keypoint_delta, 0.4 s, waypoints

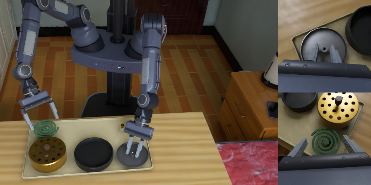R -329 964 900, 40 78 -48, -77 0 -63, 101. L 44 1014 799, -22 80 -56, -93 0 37, 30. Base. Camera 1798, 5 65 76, 100 -7 0

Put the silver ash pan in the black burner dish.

R500500500500500500500500500 L500500500528500489472500511 B500500500
